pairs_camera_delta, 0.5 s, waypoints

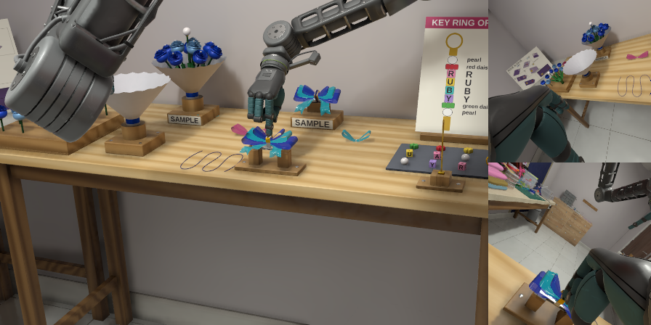R 53 -70 1520, -3 99 16, -40 13 -91, 0, tips 21 45 80, 17 48 125, 6 44 74, -10 40 67. L -259 -149 1274, 6 94 35, 37 30 -88, 96, tips 15 12 123, 21 -106 124, 4 -106 125, -13 -107 122. Base. Camera 1348, -6 -94 -34

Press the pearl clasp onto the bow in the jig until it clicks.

R: position x=+2 y=+7 z=+6 rotation rx=+0.1 ry=+0.1 rz=+0.0 thumb thumb_x=+0 thumb_y=+0 thumb_z=+0 index index_x=+0 index_y=+0 index_z=+0 middle middle_x=+0 middle_y=+0 middle_z=+0 ring ring_x=+0 ring_y=-1 ring_z=+1 | L: position x=+0 y=+0 z=+0 thumb thumb_x=+0 thumb_y=+0 thumb_z=+0
